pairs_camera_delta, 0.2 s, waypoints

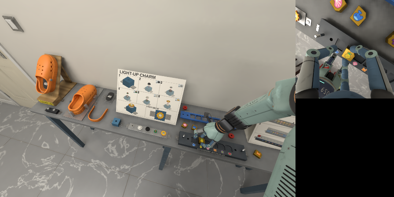R 298 227 697, -29 59 75, 92 39 4, 38, tips 0 -30 147, 20 12 148, -23 14 148. Base. Camera 730, 0 -65 -76

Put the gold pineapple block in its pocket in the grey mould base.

position x=+1 y=+2 z=+4 rotation rx=+0.0 ry=-0.1 rz=+0.2 grip=-15 thumb thumb_x=+0 thumb_y=+0 thumb_z=+0 index index_x=-13 index_y=-1 index_z=-4 middle middle_x=+12 middle_y=-1 middle_z=-4 | base forward=+0 left=+0 turn_left=+0.0
